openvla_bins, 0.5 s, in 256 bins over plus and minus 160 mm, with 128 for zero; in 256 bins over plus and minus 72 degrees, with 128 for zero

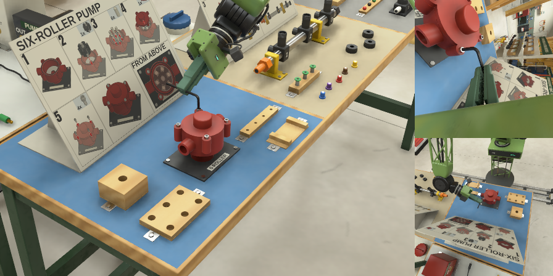R -59 -98 1284, -55 79 -27, -32 -49 -81, 4. Camera 795, 1 -81 -59

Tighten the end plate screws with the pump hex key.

131 126 131 128 137 134 0
